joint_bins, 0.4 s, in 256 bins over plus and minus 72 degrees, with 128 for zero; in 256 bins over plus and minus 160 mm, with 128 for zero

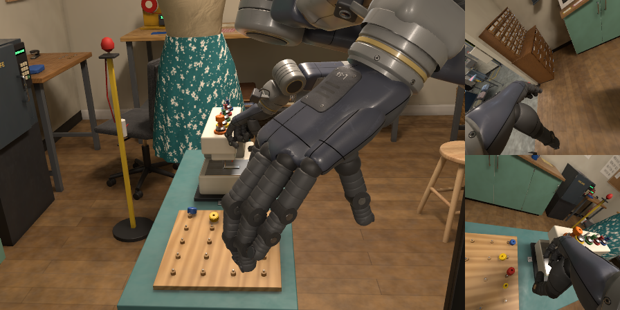R joints 100 52 -108 120 19 -73 68, 402 -342 186, 8 11 -99, 79 -61 -1, 18, tips 17 24 107, 17 70 108, 6 44 74, -10 40 66, -22 39 60. L joints -3 106 72 106 -73 -100 -83, 379 470 451, 0 0 -100, -96 -29 0, 96, tips 15 12 123, 21 -106 124, 4 -106 125, -13 -107 122, -28 -104 102. Torso joints 667. Base. Camera 437 805 661, 0 -92 -39, -100 2 -4

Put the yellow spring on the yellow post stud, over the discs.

117 111 104 113 92 115 175 49 128 128 128 128 128 128 128 128 128 128 128 128 128 128 128 128 128 128 128 128 128 128 255 128 128 128 128 128 128 128 128 128 128 128 128 128 128 128 127 128 128 128
